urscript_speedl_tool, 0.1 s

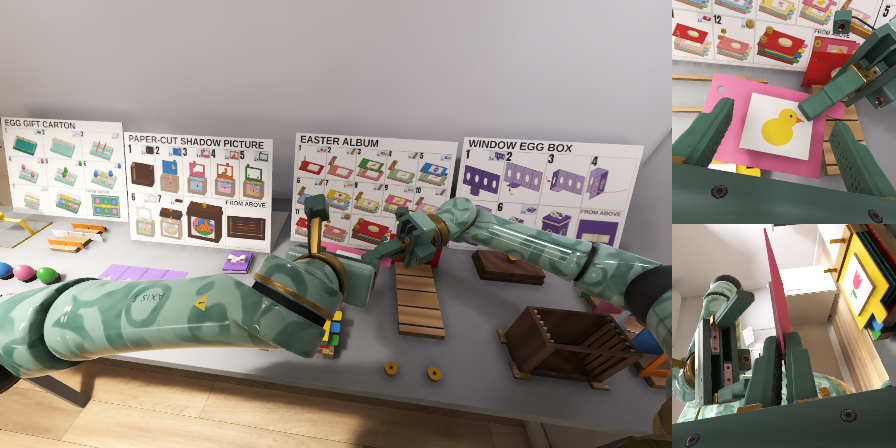R 60 344 320, -90 13 -42, 6 98 17, 6. L 18 310 289, 28 56 78, 94 0 -34, 82. Base. Head -22 39. Camera 509, 0 63 78, 100 0 0

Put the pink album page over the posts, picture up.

speedl(in_tool([0.000, 0.000, 0.000, 0.00, 0.00, 0.00]), a=5) # right
rq_move(255) # right
speedl(in_tool([-0.052, -0.004, 0.051, -0.06, -0.01, -0.01]), a=5) # left
rq_move(66) # left
set_base([0.000, 0.000, 0.00])
set_head([0.00, 0.00])
